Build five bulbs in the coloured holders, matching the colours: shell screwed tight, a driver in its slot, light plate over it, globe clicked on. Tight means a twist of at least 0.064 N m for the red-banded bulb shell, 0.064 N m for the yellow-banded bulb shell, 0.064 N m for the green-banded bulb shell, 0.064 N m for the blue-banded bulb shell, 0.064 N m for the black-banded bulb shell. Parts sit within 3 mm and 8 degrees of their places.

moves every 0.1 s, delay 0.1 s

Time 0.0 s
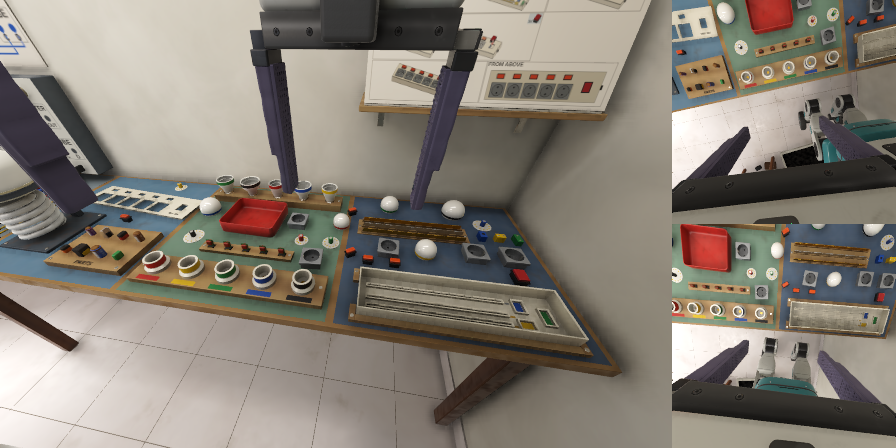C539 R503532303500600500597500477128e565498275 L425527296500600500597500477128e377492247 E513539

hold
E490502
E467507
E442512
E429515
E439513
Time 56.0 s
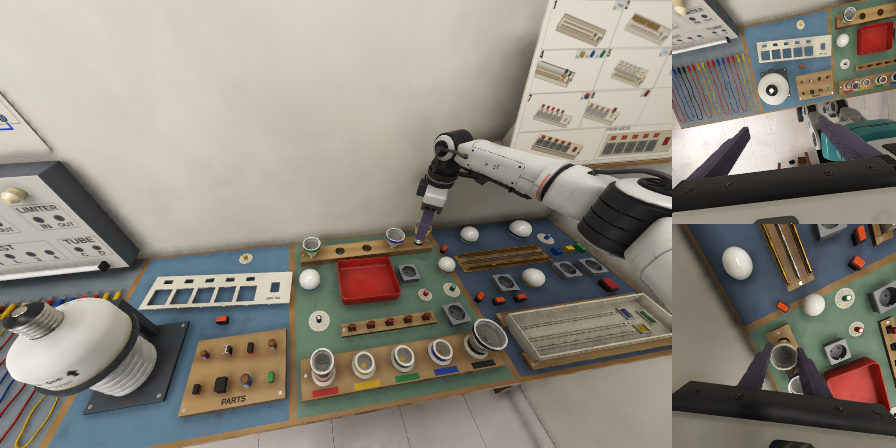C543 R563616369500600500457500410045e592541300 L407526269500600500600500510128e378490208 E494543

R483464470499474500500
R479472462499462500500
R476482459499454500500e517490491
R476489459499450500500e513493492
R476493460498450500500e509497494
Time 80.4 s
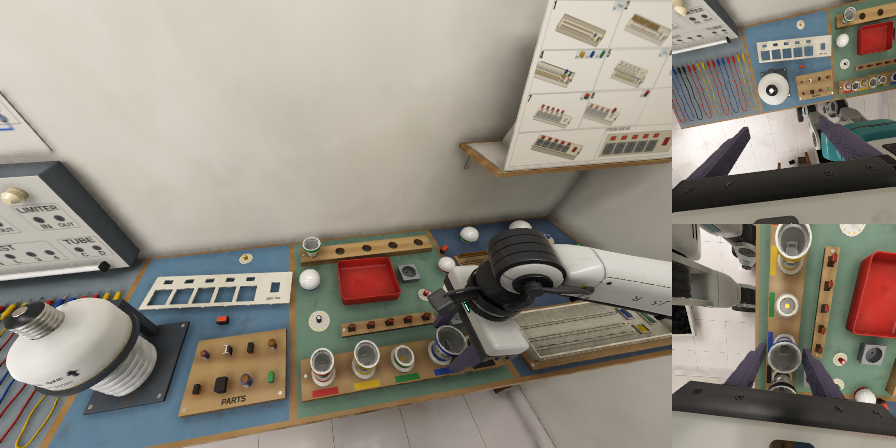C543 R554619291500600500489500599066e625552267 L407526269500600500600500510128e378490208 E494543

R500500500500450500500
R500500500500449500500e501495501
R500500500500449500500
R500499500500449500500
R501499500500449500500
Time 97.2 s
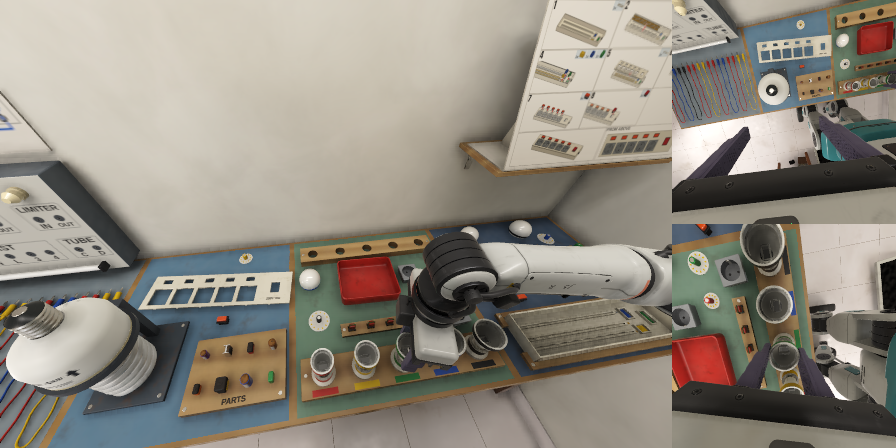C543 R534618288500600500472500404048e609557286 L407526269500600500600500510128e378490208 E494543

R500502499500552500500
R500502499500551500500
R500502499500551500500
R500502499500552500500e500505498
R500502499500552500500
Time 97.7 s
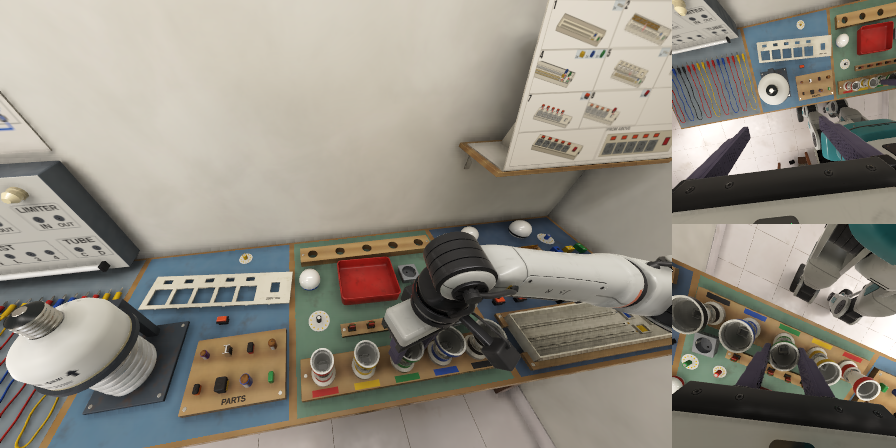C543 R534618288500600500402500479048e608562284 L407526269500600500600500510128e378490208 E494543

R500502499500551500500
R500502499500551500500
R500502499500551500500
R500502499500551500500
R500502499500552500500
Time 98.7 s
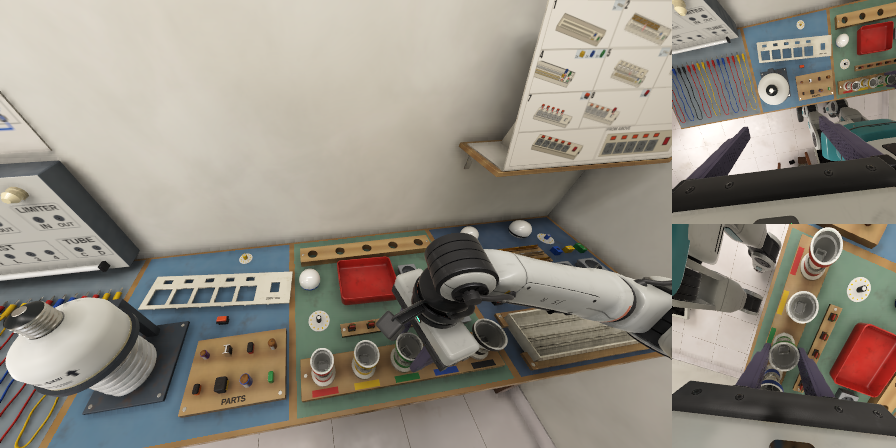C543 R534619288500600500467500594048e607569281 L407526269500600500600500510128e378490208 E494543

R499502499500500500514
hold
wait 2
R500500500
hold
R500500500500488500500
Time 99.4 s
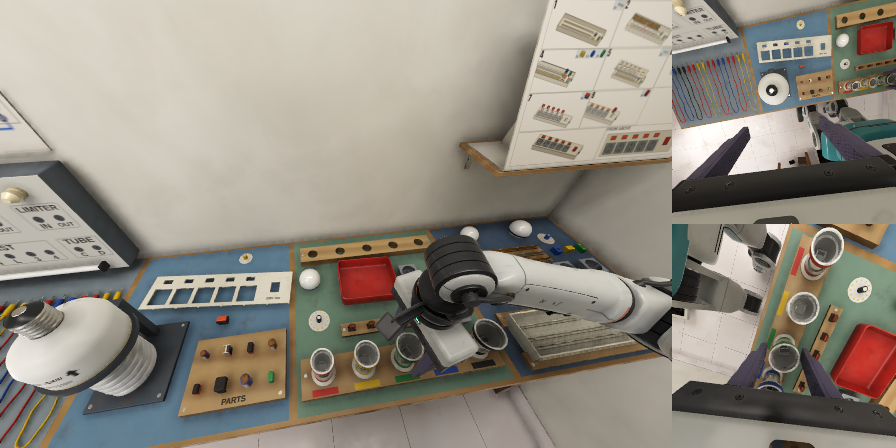C543 R534619288500600500467500594062e607569281 L407526269500600500600500510128e378490208 E494543

R500500500500466500500
R500500500500451500500
R500499501500447500500e502488505
R500500500500447500500
R501500500500447500500
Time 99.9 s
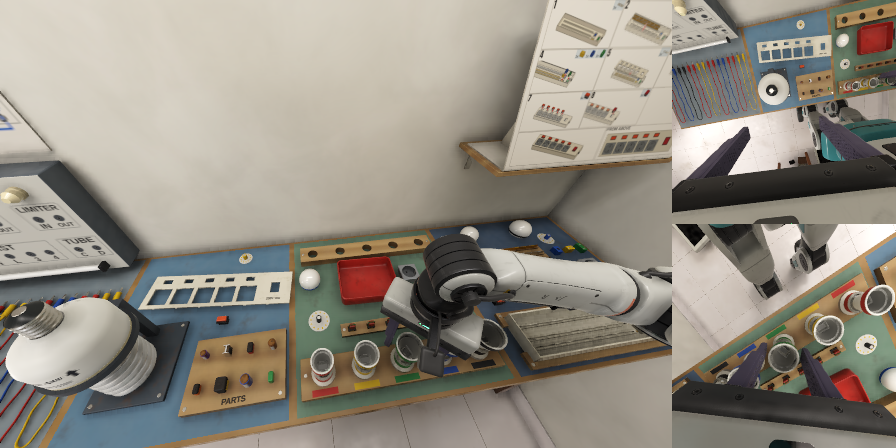C543 R534619288500600500407500536062e607565283 L407526269500600500600500510128e378490208 E494543

R500500500500446500500
R500500500500446500500
R500499500500446500500
R500499500500446500500
R500500500500447500500e502490503
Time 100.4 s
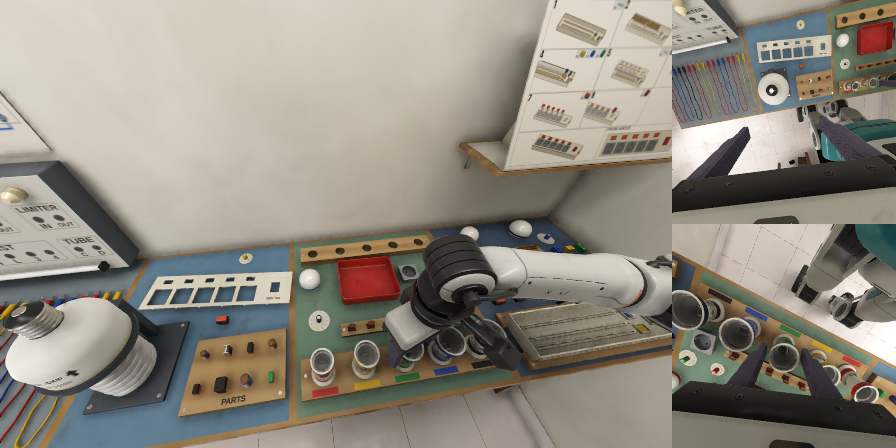C543 R534619288500600500415500447062e608561284 L407526269500600500600500510128e378490208 E494543

R500500500500447500500
R500500500499446500500
R500500500499446500500
R500500500500447501500
R500500500500447501500
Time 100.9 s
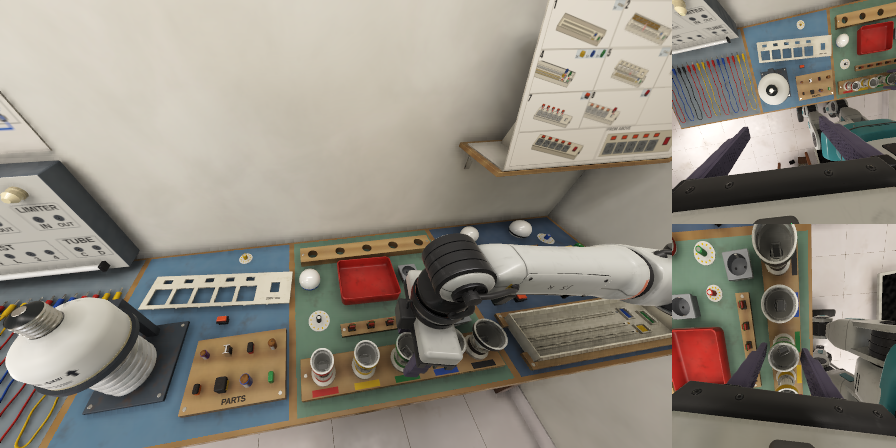C543 R534619288500600500513500401062e609556286 L407526269500600500600500510128e378490208 E494543

R500500500500446500500
R500500500500446500500
R500500500500447500500e500489503
R500499500500447500500
R500500500500446500500
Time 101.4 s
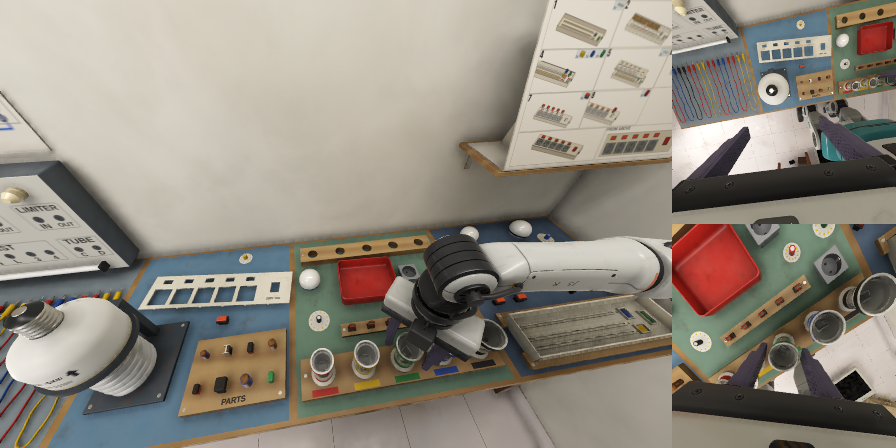C543 R534619288500600500592500460062e609552287 L407526269500600500600500510128e378490208 E494543

R500500500500446500500
R500500500500447500500
R500500500500447500500
R500500500500446500500
R500500500500446500500
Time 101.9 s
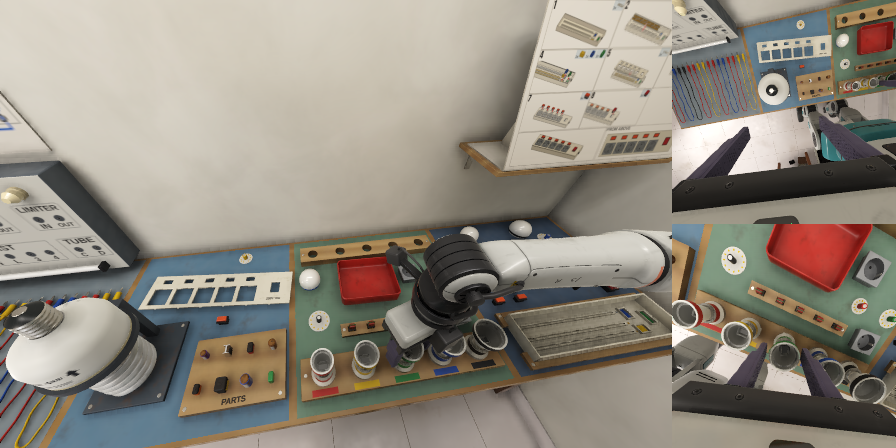C543 R534619288500600500581500559062e609549288 L407526269500600500600500510128e378490208 E494543

R500500500500459500500
R500500500500481500500
hold
hold
R500500500501500500485
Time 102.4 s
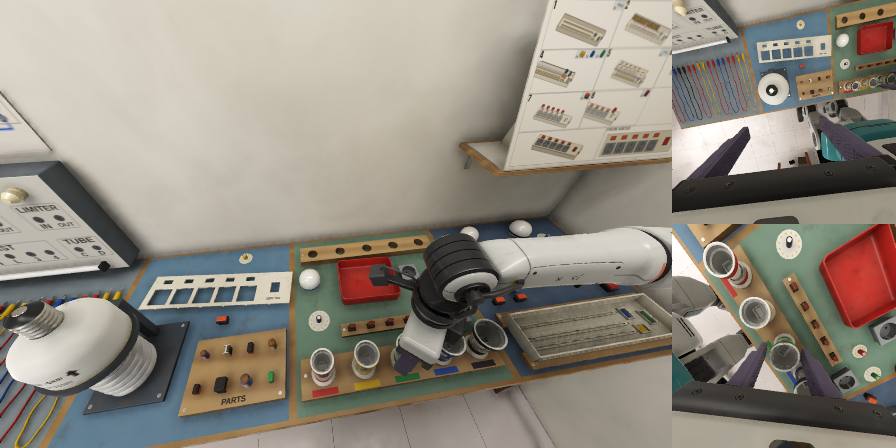C543 R534619288500600500554500584062e609548288 L407526269500600500600500510128e378490208 E494543

hold
hold
hold
hold
hold
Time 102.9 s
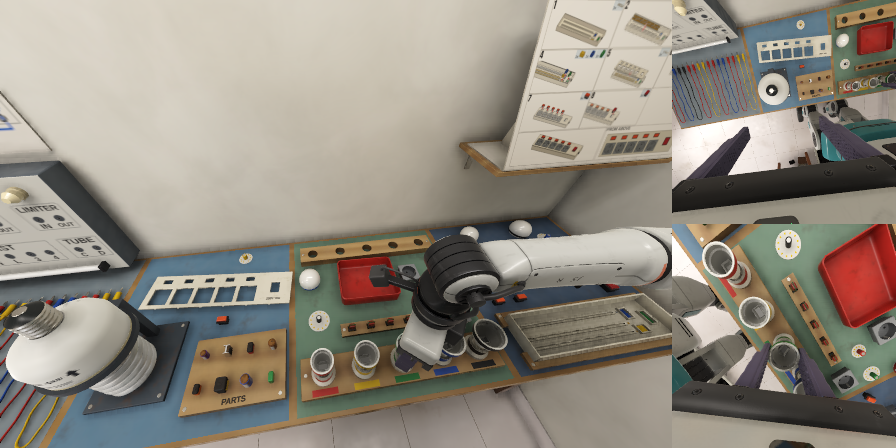C543 R534619288500600501554500584050e609548288 L407526269500600500600500510128e378490208 E494543

R499500499499500500496
hold
R499500499500500500500
hold
hold
R499500500500522500500
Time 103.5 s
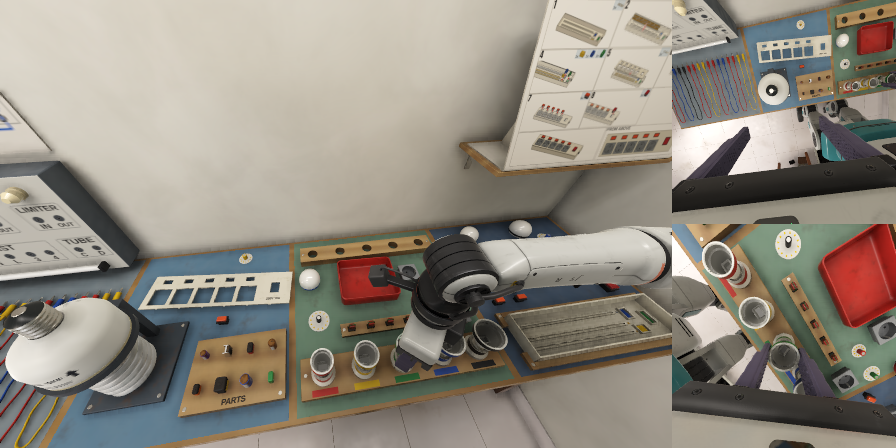C543 R534619288500600500554500584049e609548288 L407526269500600500600500510128e378490208 E494543

R499500500500544500500e500502500
R500500500500550500500
R500500500500551500500
R500500500500551500500
R500500500500551500500
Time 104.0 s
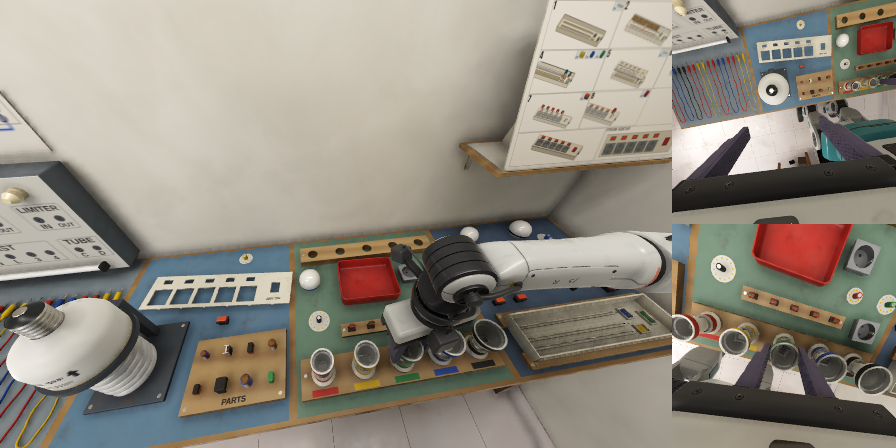C543 R534619288500600500600500509049e609551287 L407526269500600500600500510128e378490208 E494543

R500500500500551500500
R500500500500551500500
R500500500500551500500e500503499
R500500500500550500500
R500500500500550500500
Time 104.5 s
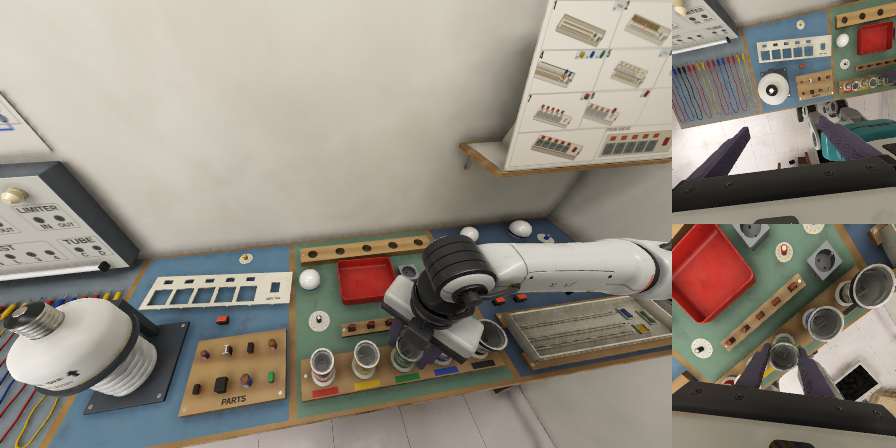C543 R534619288500600500563500422049e609554287 L407526269500600500600500510128e378490208 E494543

R500500500500551500500
R500500500500551500500
R500500499500551500500
R500500499500551500500
R500500499500551500500
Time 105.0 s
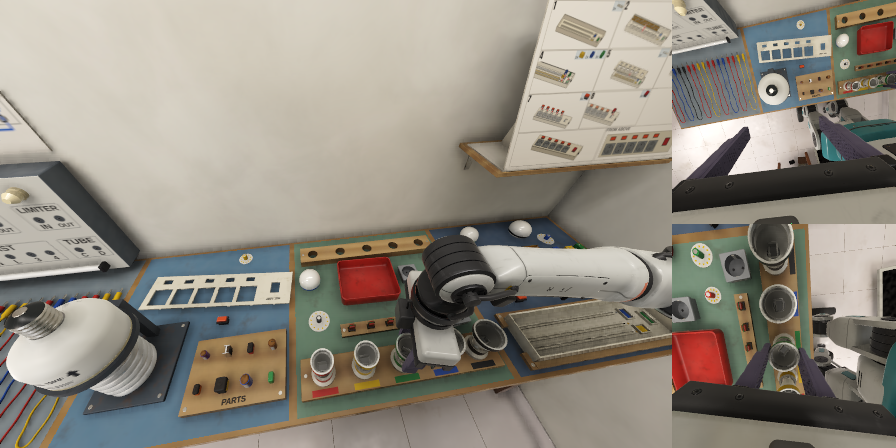C543 R534620288500600500470500405049e608559285 L407526269500600500600500510128e378490208 E494543

R500500499500551500500e500504499
R500500499500550500500
R500500499500550500500
R500500499500551500500
R500500499500551500500
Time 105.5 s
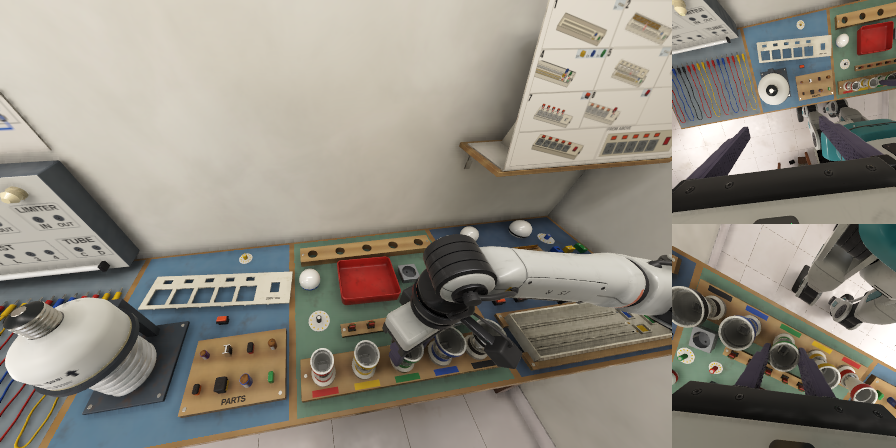C543 R534619288500600500407500462049e608561284 L407526269500600500600500510128e378490208 E494543

R500500499500551500500
R500500499500550500500
R500500499500550500500
R500500499500551500500e498506498
R500500499500551500500
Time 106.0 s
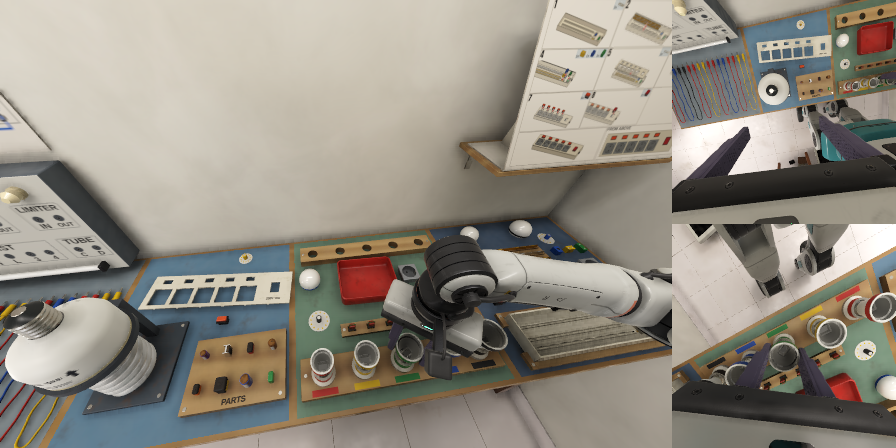C543 R534619288500600500417500556049e608566282 L407526269500600500600500510128e378490208 E494543

R500500499500551500500
R499500499500547500514
R500500499499530500512
hold
R502500500500502499500
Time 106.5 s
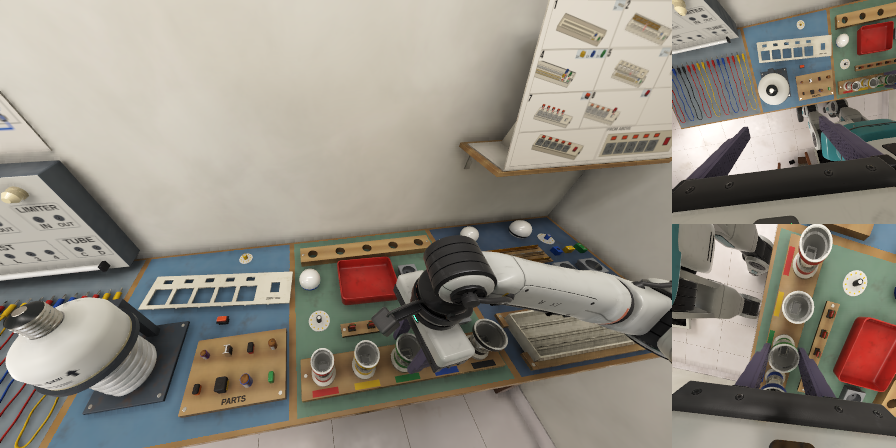C543 R534620288500600500477500597058e607570281 L407526269500600500600500510128e378490208 E494543

hold
hold
hold
hold
R499491500
R500481501e499488508
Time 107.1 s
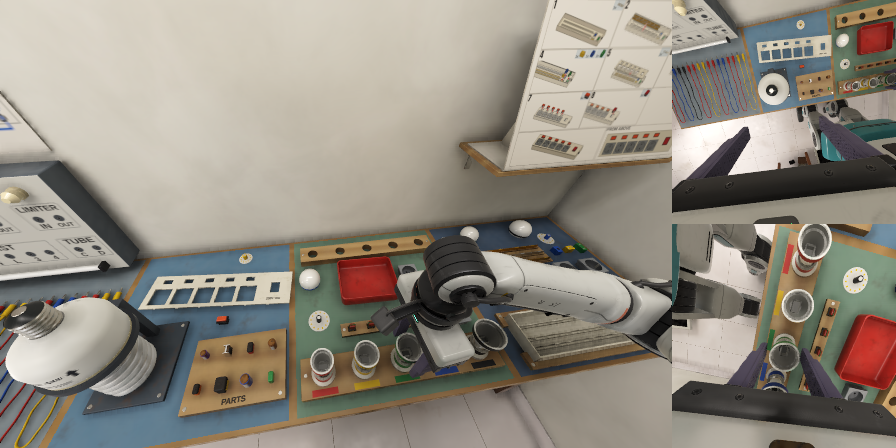C543 R534619288500600500477500597062e606569282 L407526269500600500600500510128e378490208 E494543

R503469504e503472513
R508461509500501500500e510459512
R519466521500503500500e519454501
R529479533499504500500e525467488
R533501539499505500500
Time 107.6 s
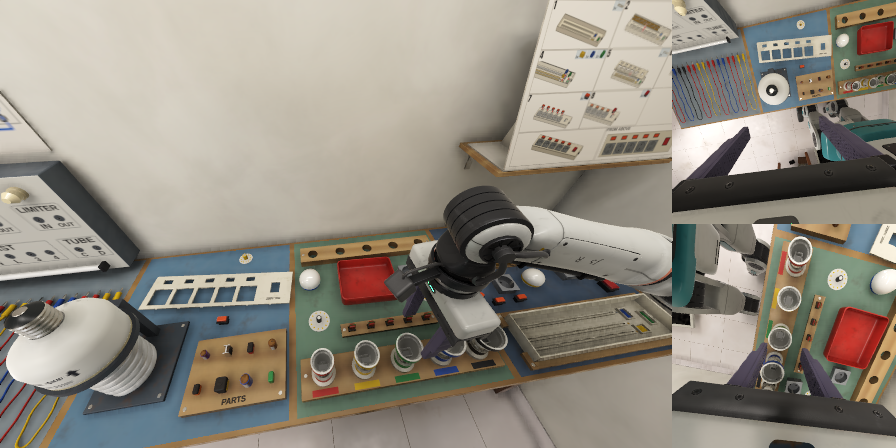C543 R540602295500600501480500598062e614550283 L407526269500600500600500510128e378490208 E494543

R531522538500505500460
R524538528
R516546518501501500500
R508539509
R503526503
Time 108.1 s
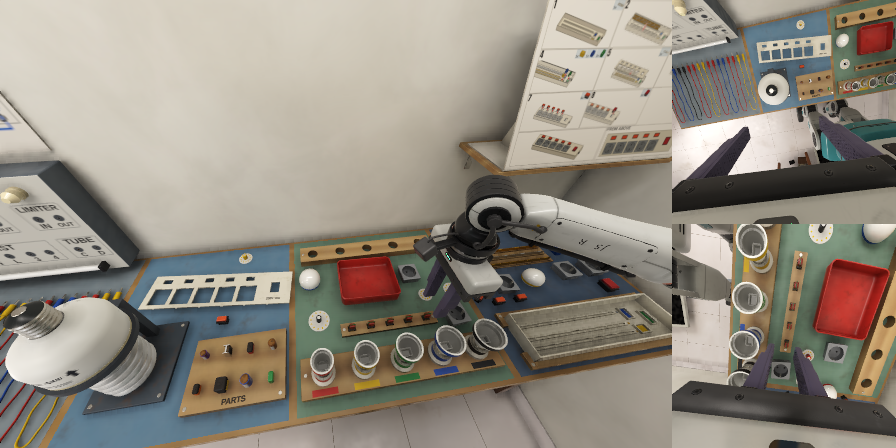C543 R553618310500600499486501599022e619555275 L407526269500600500600500510128e378490208 E494543

R501513500
R500504500
hold
hold
hold
R500505501
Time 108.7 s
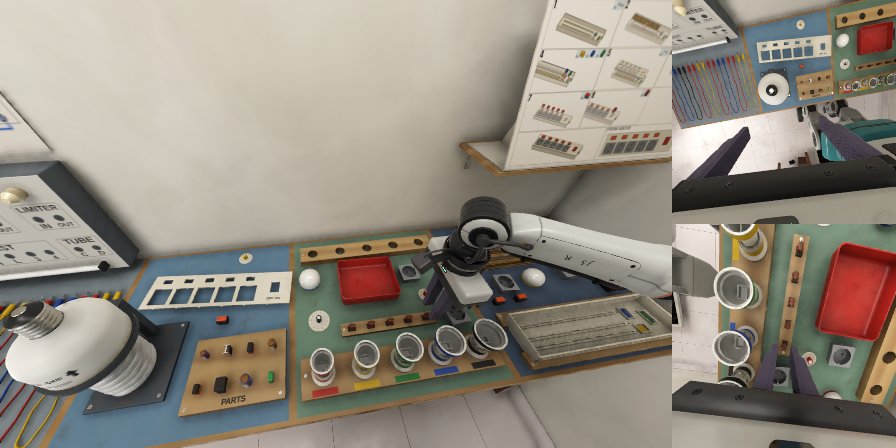C543 R553623311500600500486500599022e619556275 L407526269500600500600500510128e378490208 E494543

R500509501
R500512501
R501513501
R501509500
R500504500
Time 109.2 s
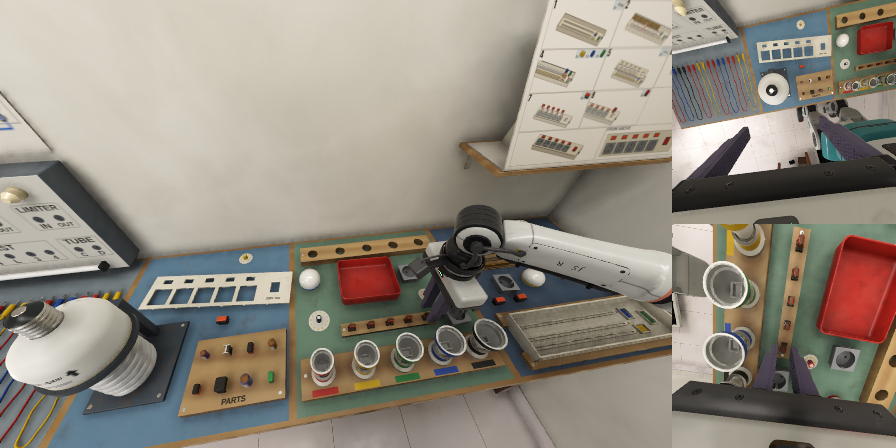C543 R554628311500600500486500599022e619558274 L407526269500600500600500510128e378490208 E494543

hold
hold
R500500500500500500478
hold
hold
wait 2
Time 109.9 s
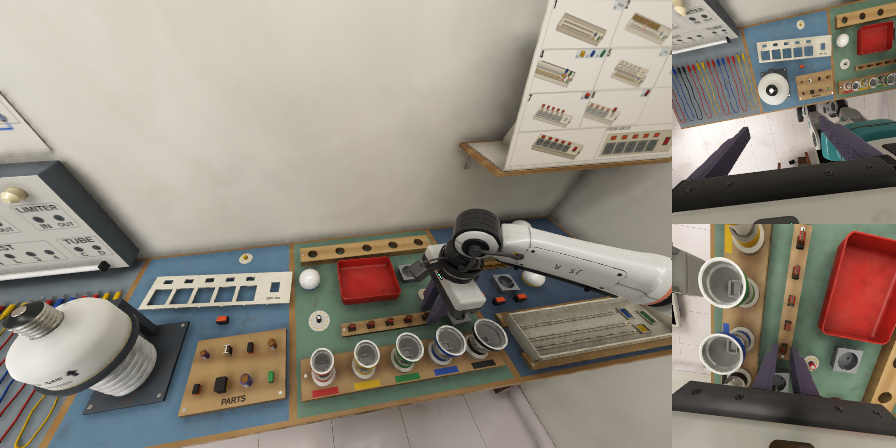C543 R554629311500600500486500599018e619558274 L407526269500600500600500510128e378490208 E494543

hold
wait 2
R500491500
R501479499
R506465495
R513455488
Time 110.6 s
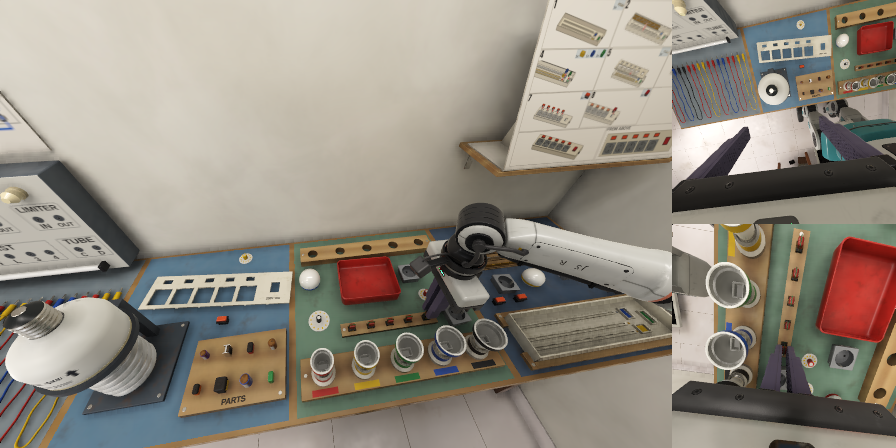C543 R554624311500600500486500599009e619556274 L407526269500600500600500510128e378490208 E494543

R523452480e520473480
R532457473e524471468
R536469470e526473457
R535484470
R524499479
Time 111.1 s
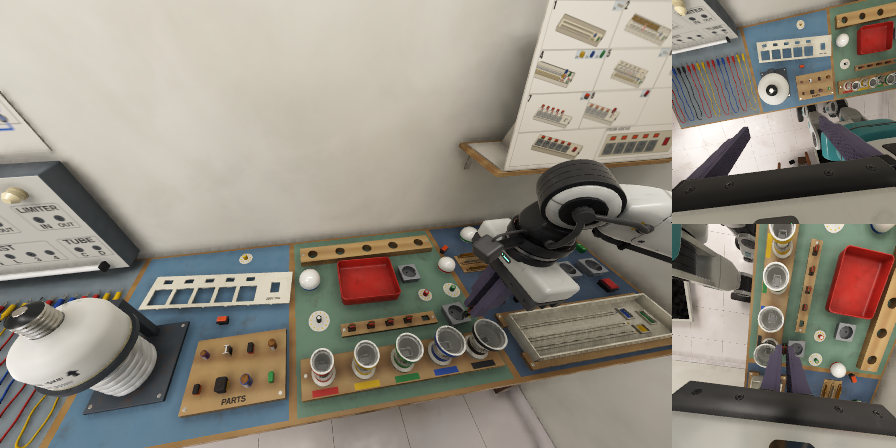C543 R569600298500600501486499599009e633540254 L407526269500600500600500510128e378490208 E494543

R512509490
R505509497
hold
hold
hold
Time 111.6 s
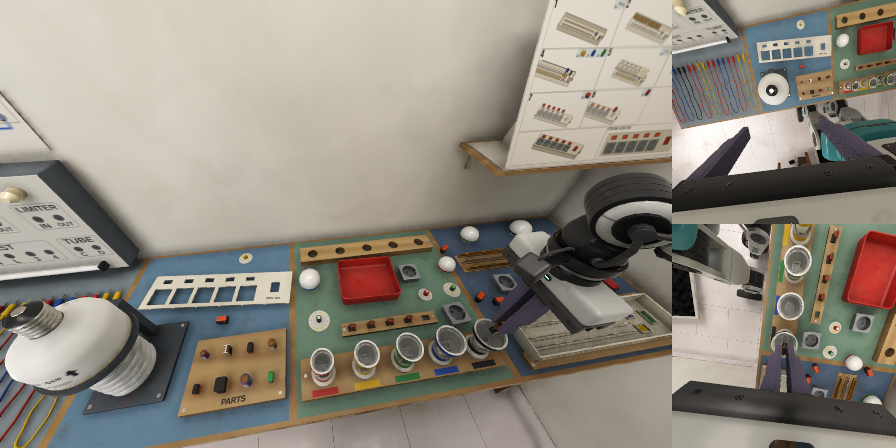C543 R574603294500600500486500599009e635539249 L407525269500600500600500510128e378490208 E494543

hold
R500506501
R501514501
R501520500
R501522500
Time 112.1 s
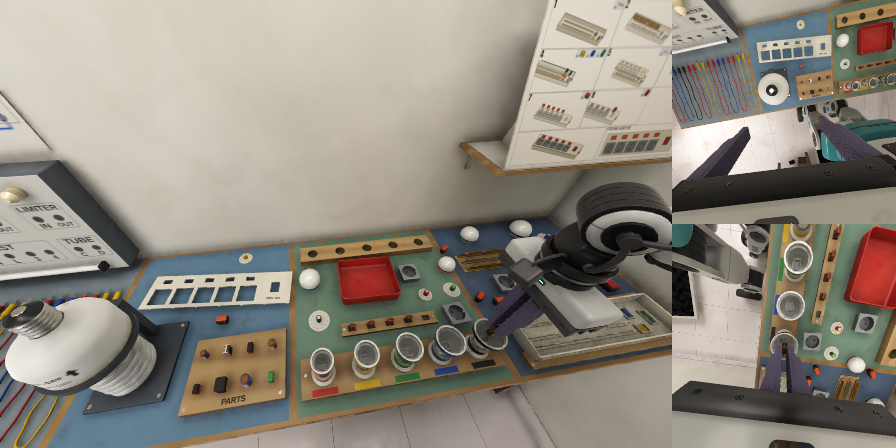C543 R575607294500600500486500599009e635539249 L407525269500600500600500510128e378490208 E494543

R500518500
R500513500
R500508500
R500506500
R500505500
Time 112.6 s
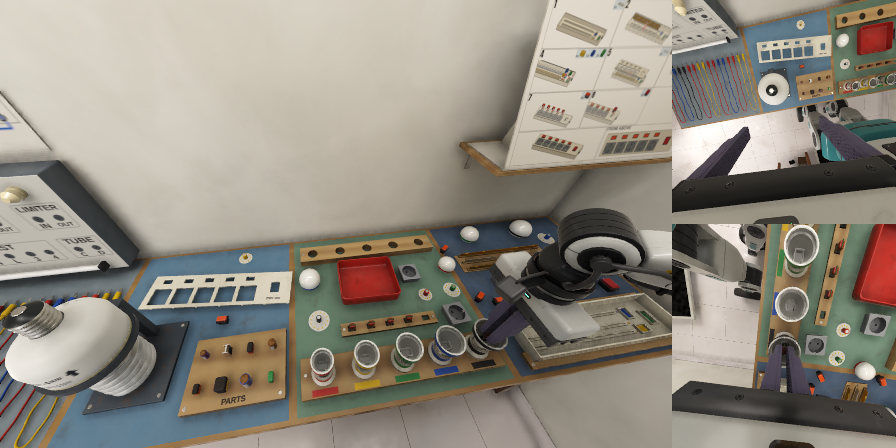C543 R575615294500600500486500599009e635541249 L407525269500600500600500510128e378490208 E494543

R500504500
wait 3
R500500500500500500514
R500500500500500500504
hold
hold
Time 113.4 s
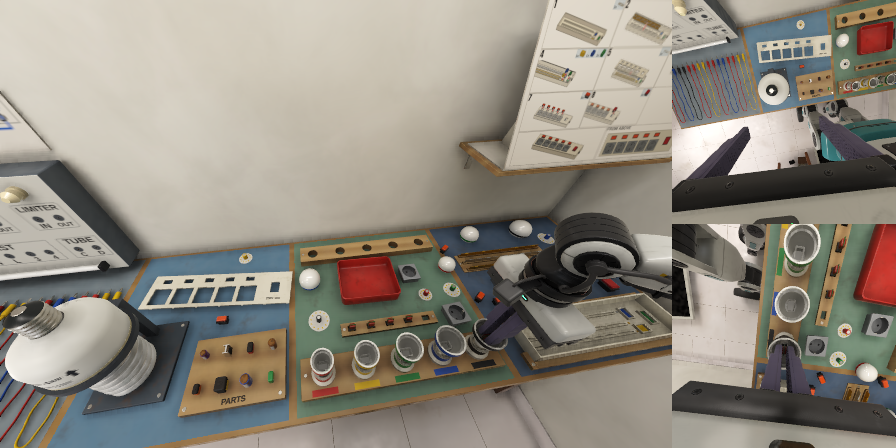C543 R575616294500600500486500599009e635541249 L407525269500600500600500510128e378490208 E494543

hold
hold
R500495500
R500487500
R495480502
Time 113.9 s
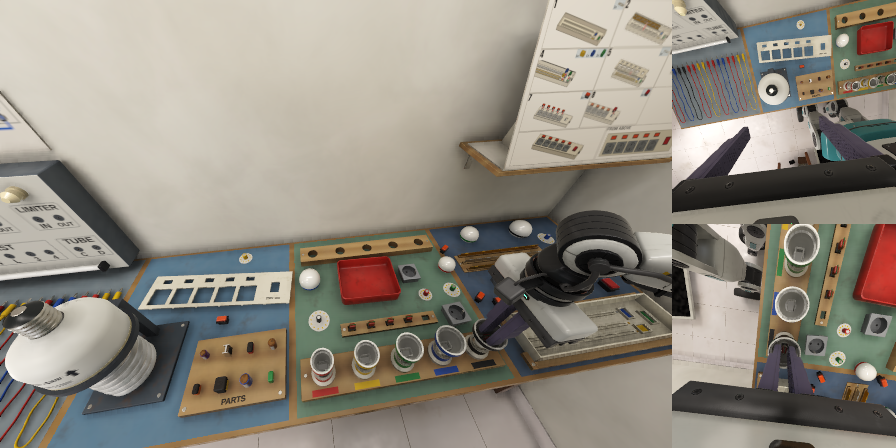C543 R575615294500600500486500599013e635541249 L407525269500600500600500510128e378490208 E494543

R488475506
R474476512
R459481520
R450494524
R448509524
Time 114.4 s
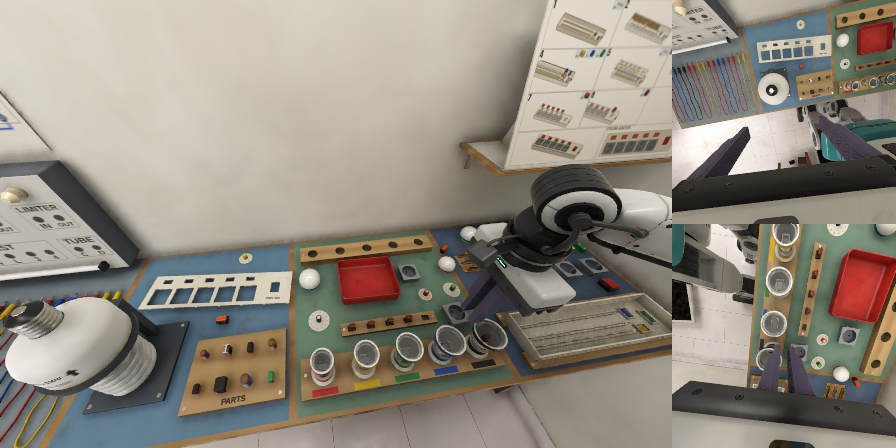C543 R558603302500600500486500599013e625547270 L407525269500600500600500510128e378490208 E494543

R456525520500500500509
R468540515e475519522
R482542509
R493531504
R498518501
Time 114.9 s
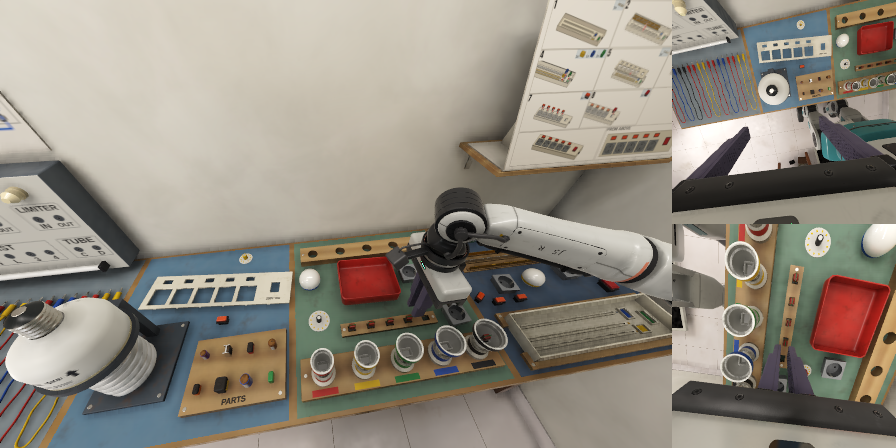C543 R542621309500600499486501599022e612558282 L407526269500600500600500510128e378490208 E494543

R500507500
hold
R501501500
hold
hold
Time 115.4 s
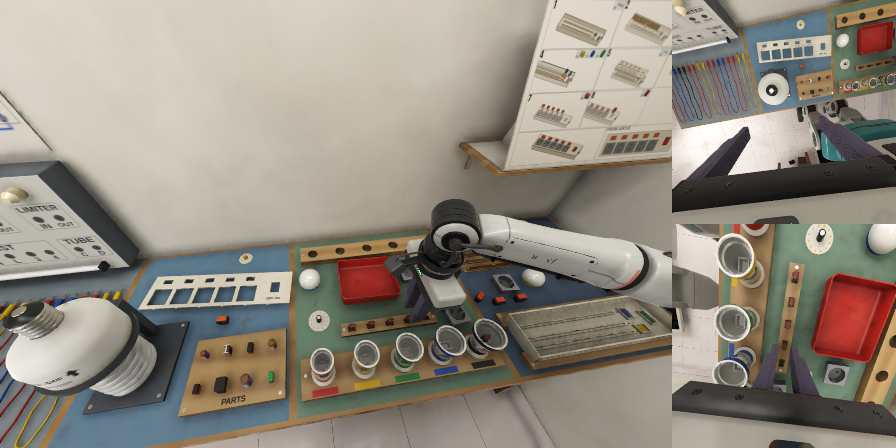C543 R542623309500600500486500599022e612558282 L407526269500600500600500510128e378490208 E494543

hold
R500504501
R501509501
R501512500
R500512500
R500508501
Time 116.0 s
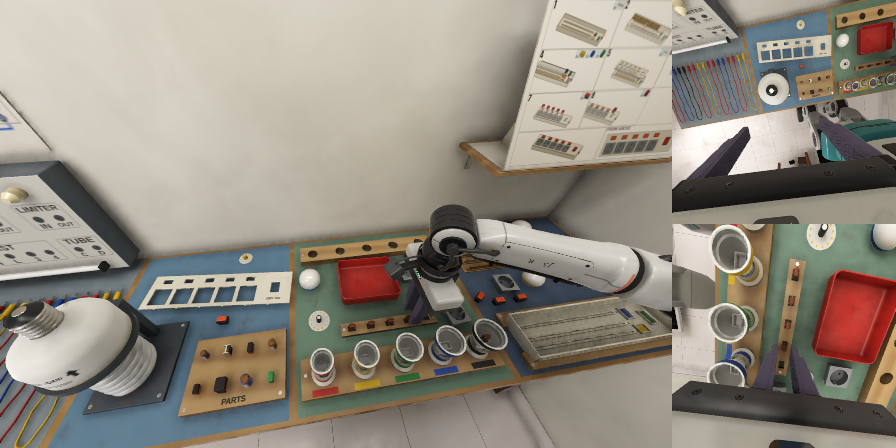C543 R543627310500600500486500599022e612560281 L407526269500600500600500510128e378490208 E494543

R500504500
hold
hold
R500499500501500500478
hold
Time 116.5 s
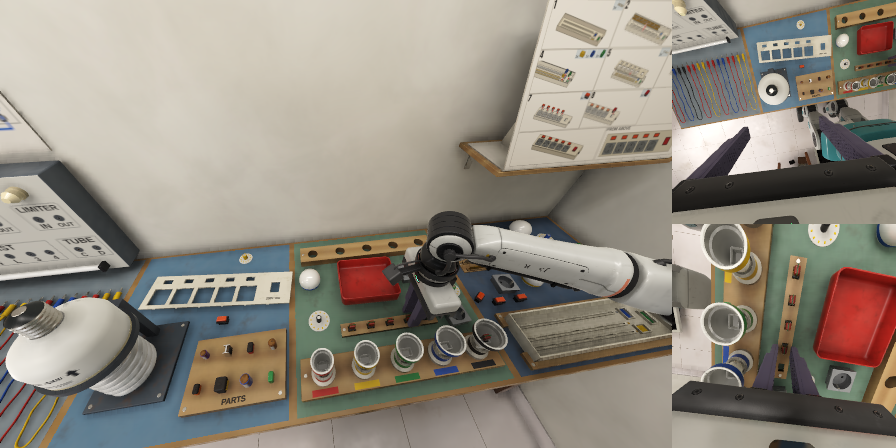C543 R543629310500600500486500599022e612561281 L407526269500600500600500510128e378490208 E494543

hold
hold
hold
hold
hold
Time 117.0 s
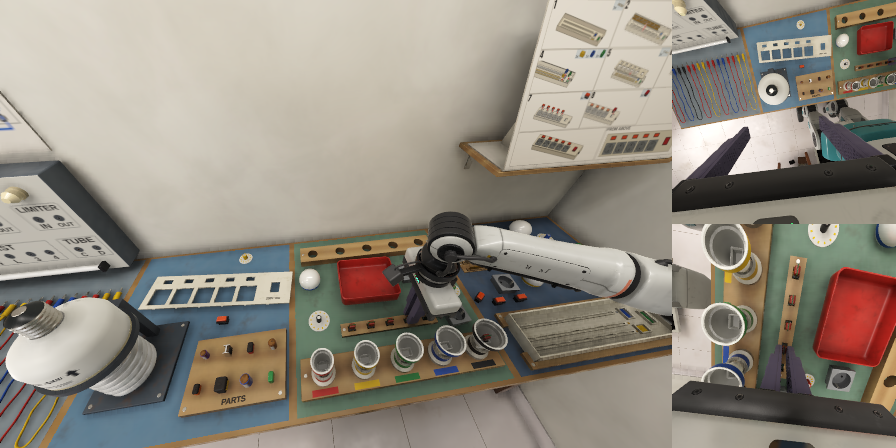C543 R543628310500600501486499599009e612560281 L407526269500600500600500510128e378490208 E494543

hold
R500494501
R500485500
R501474497
R504464493
R508457486
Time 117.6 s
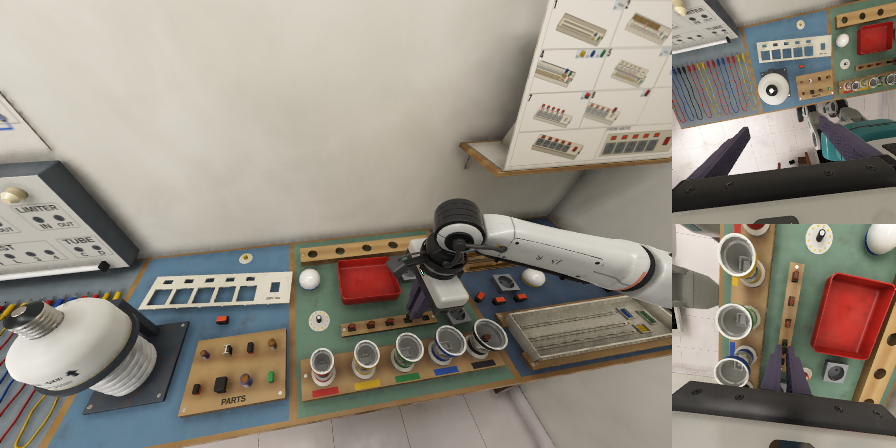C543 R543617308500600501486499599009e614556281 L407526269500600500600500510128e378490208 E494543

R513456479
R517461473
R519469470
R517484473
R514499478
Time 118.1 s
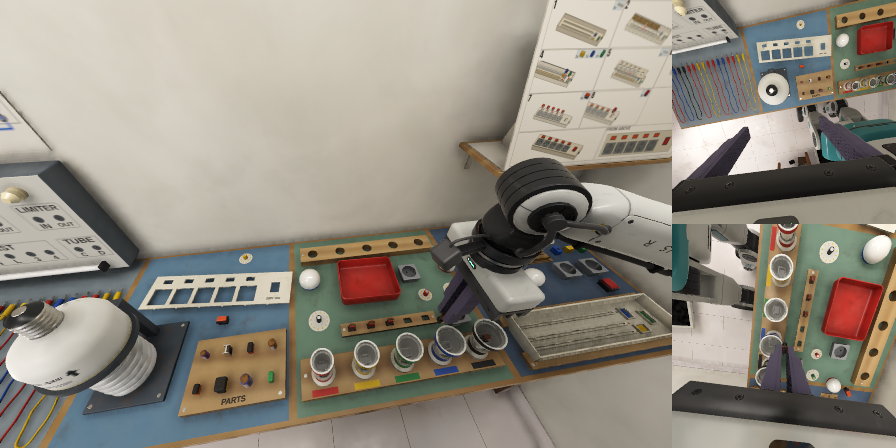C543 R552599295500600502486498599009e623547273 L407526269500600500600500510128e378490208 E494543

R508509486
R503513494
R501509499
hold
R500500500
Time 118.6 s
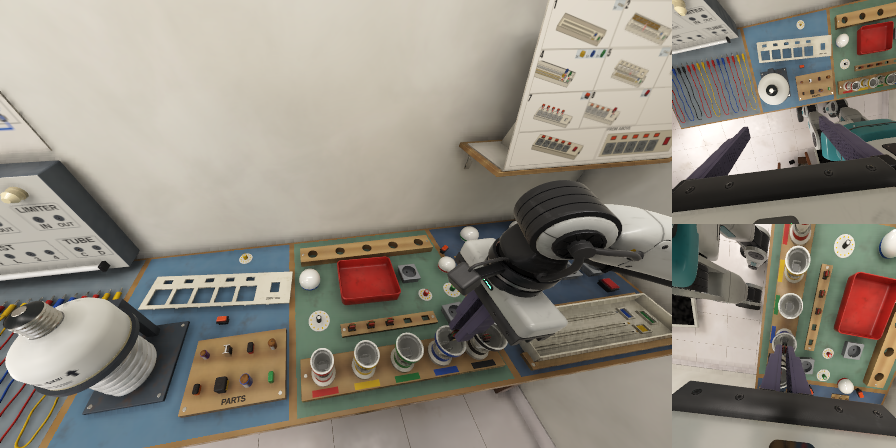C543 R554603291500600501486499599009e625548269 L407526269500600500600500510128e378490208 E494543

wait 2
R501506500
R501512501499500500500
R501517501
R500519500
R500515500
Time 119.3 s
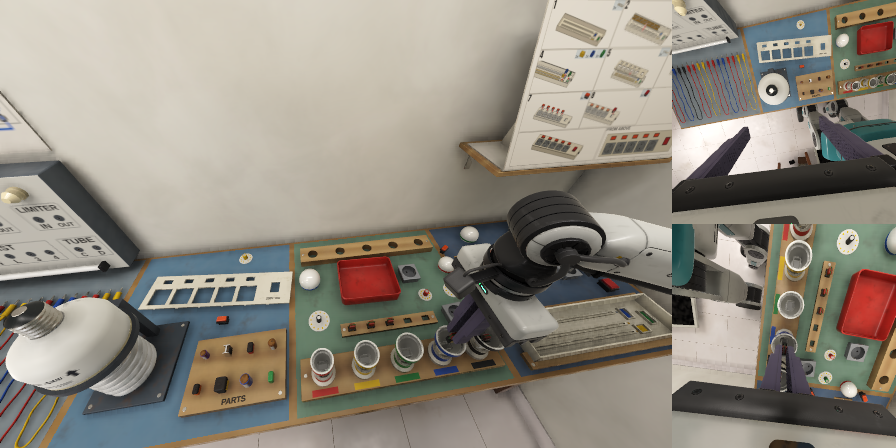C543 R555608291500600499486501599009e625549268 L407526269500600500600500510128e378490208 E494543

R500510500
R500507500
R500505500
R500504500e500498500
R500503500
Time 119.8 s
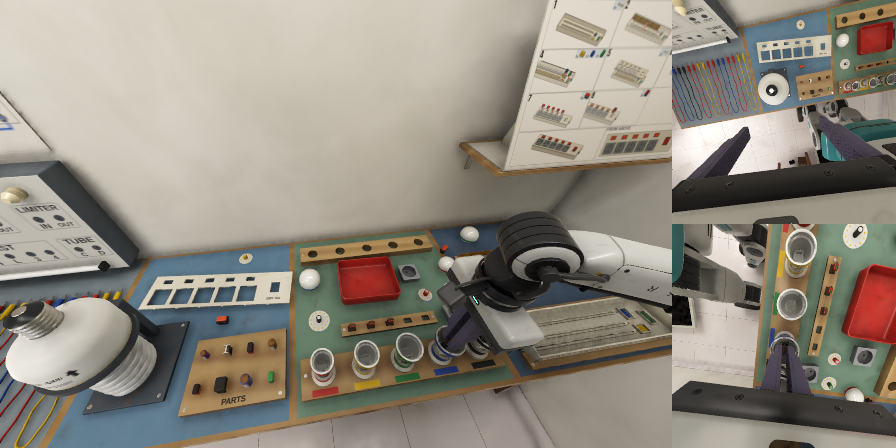C543 R554614291500600500486500599009e626551267 L407526269500600500600500510128e378490208 E494543

R500502500
hold
R500500500
hold
R500500500500500500514
R500500500500500500504
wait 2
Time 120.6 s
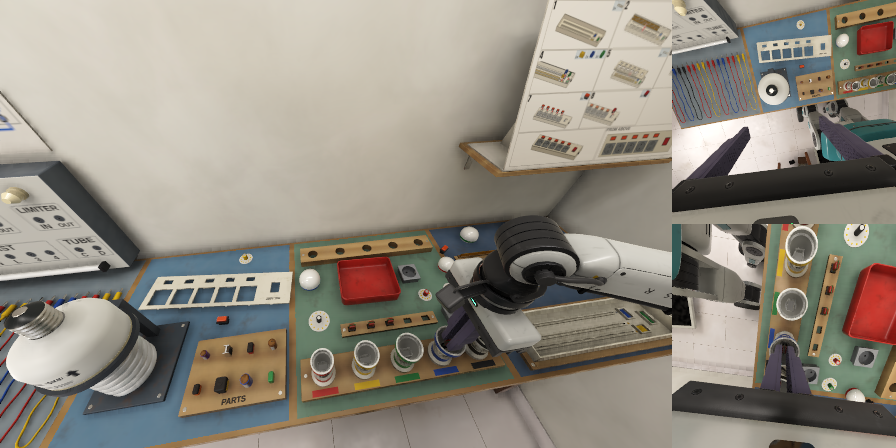C543 R555615291500600500486500599009e626551267 L407526269500600500600500510128e378490208 E494543

hold
hold
R500498500
R500491500
R499484500
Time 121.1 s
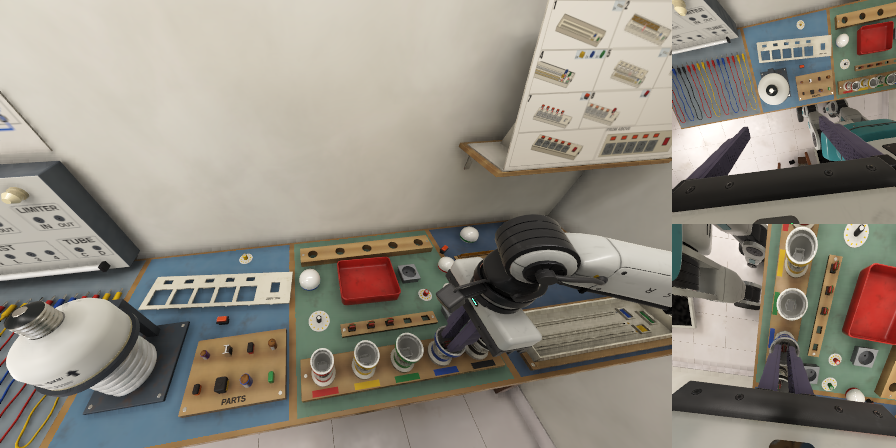C543 R555613291500600500486500599013e626550267 L407526269500600500600500510128e378490208 E494543

R497482502500496500500
R496483504500489500500
R493486506500475500500
R490489507500463500500
R489492507500456500500
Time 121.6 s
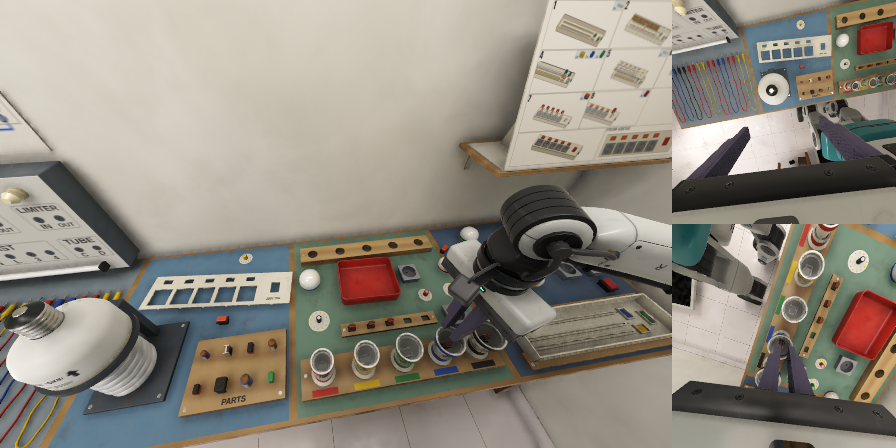C543 R551604293500600500452500588013e623549273 L407526269500600500600500510128e378490208 E494543

R489494508500453500509
R490496508500451500500e490499513
R490497508500451500500e491498512
R489498507500451500500e490499512
R489499507500451500500
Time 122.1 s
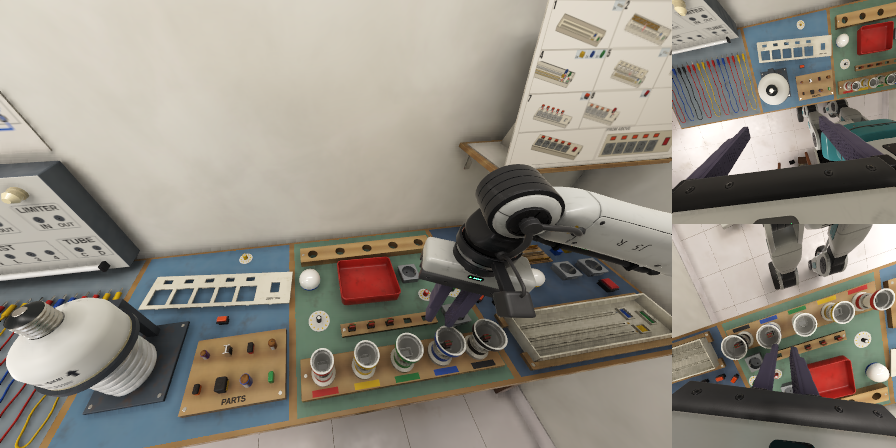C543 R545602298500600499401501513022e617549280 L407526269500600500600500510128e378490208 E494543

R489500508500451500500
R489501508500451501500
R489503508500451501500
R490504508501451500500
R489506508501451500500
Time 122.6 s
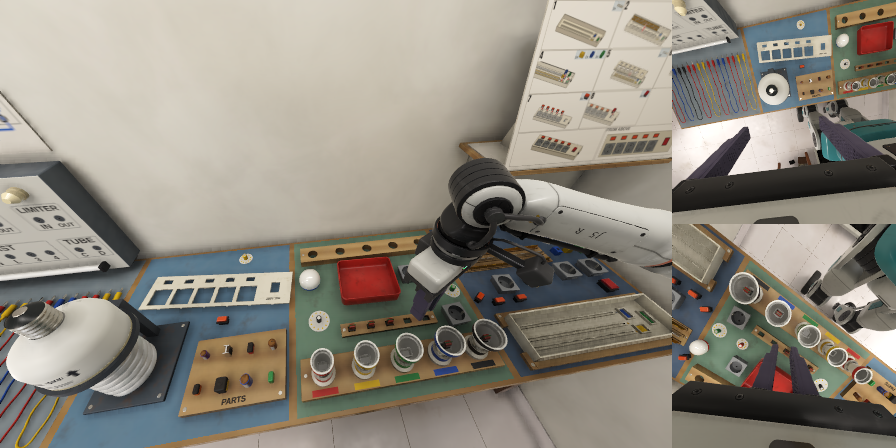C543 R539603302501600500431500427022e611550286 L407526269500600500600500510128e378490208 E494543

R488509508500451500500
R488514509500452500500
R488519509500456501500
R489528508500469501500
R490534507500481500500
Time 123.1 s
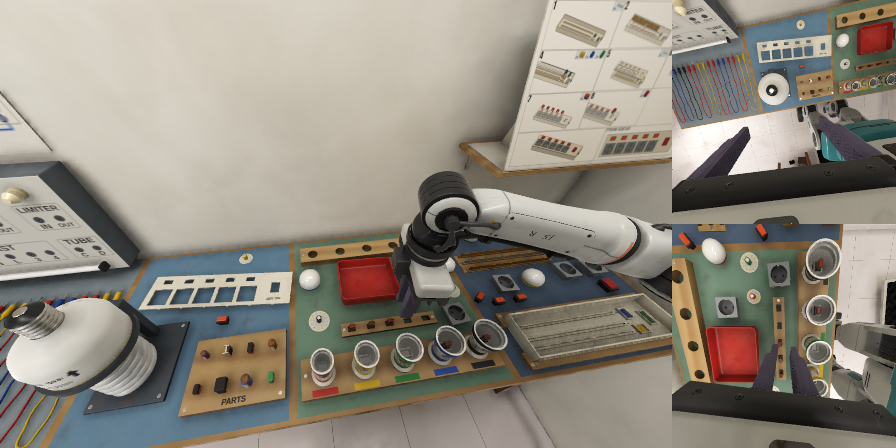C543 R533613307500600500506500400022e605555289 L407526269500600500600500510128e378490208 E494543

R494531504500491500500
R498522501
R500511500
hold
hold
